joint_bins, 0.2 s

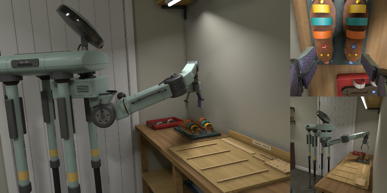R joints -8 108 -84 69 -75 101 -37, 659 420 964, 0 0 -100, -90 -44 0, 80. Torso joints 600. Base. Camera 590 -1091 1259, -15 98 -15, 99 14 -6

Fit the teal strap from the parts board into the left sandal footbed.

done
